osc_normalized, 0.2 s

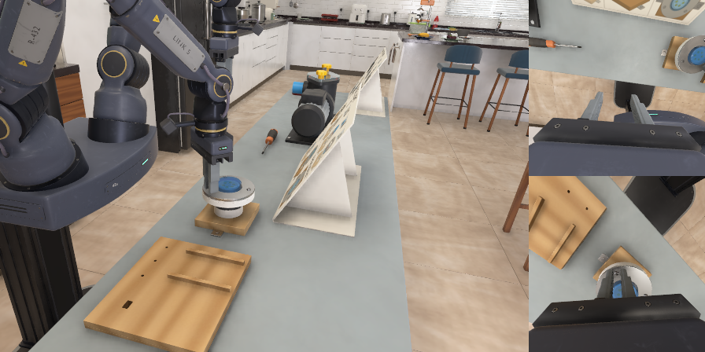R 402 -64 105, 0 0 -100, -69 73 0, 13. L 339 236 262, 0 0 -100, 0 -100 0, 50. Base. Camera 649 -769 486, -16 89 -43, 98 20 5

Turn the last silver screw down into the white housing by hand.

[0.000, -0.006, -0.025, 0.000, 0.000, 0.000, 1.00, 0.000, 0.000, 0.000, 0.000, 0.000, 0.000, 0.10, 0.000, 0.000, 0.000]
